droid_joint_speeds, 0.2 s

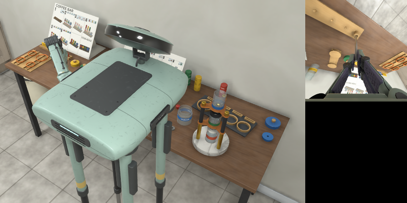R joints -112 90 70 54 -90 -84 28, 366 715 156, 37 21 -90, -50 87 0, 7. Torso joints 609. Base. Camera -654 -571 1253, 63 40 -66, 55 -84 2

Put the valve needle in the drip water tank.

[0.05, 0.10, -0.08, -0.09, -0.02, -0.11, 0.01, 1.00, 0.000, 0.000, 0.000, 0.00]
